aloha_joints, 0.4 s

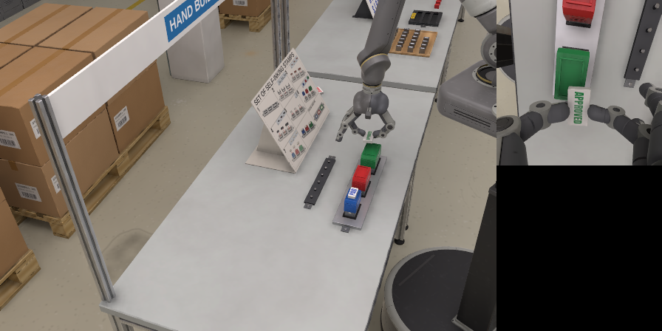R joints -19 35 16 135 -44 17 35, 360 201 974, 0 -1 -100, 86 52 -1, 23, tips 0 -25 159, 30 95 176, 0 21 160, -30 95 176. Torso joints 943. Base. Camera -582 1437 2028, 64 -48 -60, -64 -76 -7
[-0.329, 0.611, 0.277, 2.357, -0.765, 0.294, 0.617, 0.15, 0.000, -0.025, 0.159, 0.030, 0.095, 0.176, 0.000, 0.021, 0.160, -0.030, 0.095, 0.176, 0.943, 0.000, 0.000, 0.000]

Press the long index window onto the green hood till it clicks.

[-0.449, 0.600, 0.245, 2.381, -0.717, 0.263, 0.762, 0.05, 0.000, -0.010, 0.150, 0.030, 0.095, 0.175, 0.000, -0.002, 0.147, -0.030, 0.095, 0.176, 0.943, 0.000, 0.000, 0.000]
